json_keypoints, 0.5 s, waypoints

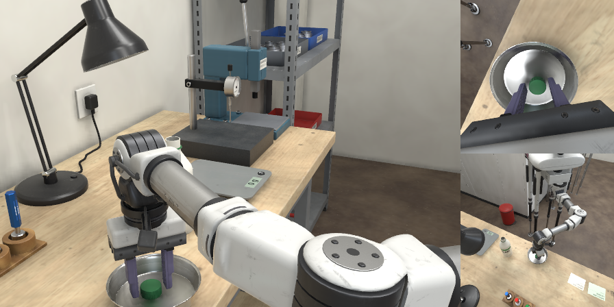R 711 -347 934, 0 -1 -100, 100 5 0, 43. Camera 824 291 1410, -34 -86 -37, -93 37 0
{"arm": {"points": [710.9, -345.2, 1053.9, 679.1, -348.2, 934.0, 742.4, -344.9, 933.9]}}

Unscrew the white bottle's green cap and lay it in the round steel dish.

{"arm": {"points": [710.0, -344.7, 1154.3, 678.3, -347.6, 1034.4, 741.6, -344.3, 1034.3]}}
